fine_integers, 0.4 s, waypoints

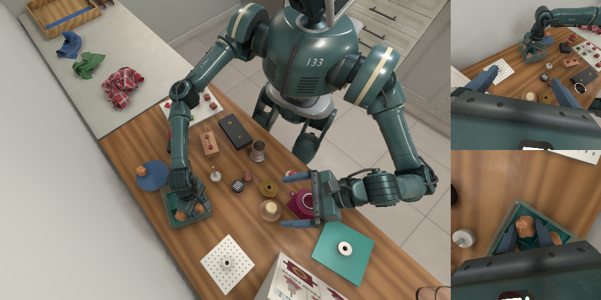R 599 -62 34, 6 16 -99, 98 20 9, 38. L 479 188 268, 43 -71 -56, -88 -46 -10, 110. Base. Camera 688 193 866, -35 -33 -88, -58 81 -7
59924,-6206,3411,-19377,-23887,-2458,3837,47915,18844,26822,20717,-13284,11750,11000,0,0,0

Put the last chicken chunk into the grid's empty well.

59947,-6433,5522,-19522,-23825,-2397,3837,47915,18842,26824,20717,-13285,11750,11000,17,-33,1
